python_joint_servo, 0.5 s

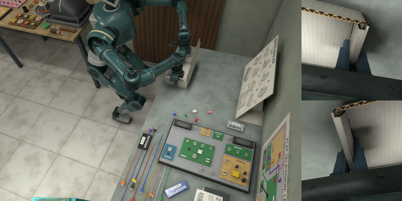R joints 86 38 -96 98 85 -82 61, 470 -158 746, 0 -1 -100, 2 100 -1, 8. L joints 87 23 -98 94 83 -79 71, 466 52 744, 6 -2 -100, 3 100 -1, 9. Torso joints 245. Base. Camera 705 -1056 1876, -25 52 -81, 94 33 -7
right.servo_j([1.497, 0.661, -1.679, 1.707, 1.485, -1.438, 1.073])
right.gripper.move(0.008)
left.servo_j([1.513, 0.397, -1.713, 1.643, 1.452, -1.378, 1.236])
left.gripper.move(0.009)
torso.move(0.245)
base.move(0.000, 0.000, 0.000)

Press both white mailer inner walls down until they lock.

right.servo_j([1.509, 0.603, -1.708, 1.669, 1.463, -1.497, 1.087])
right.gripper.move(0.000)
left.servo_j([1.506, 0.398, -1.724, 1.648, 1.428, -1.366, 1.245])
left.gripper.move(0.000)
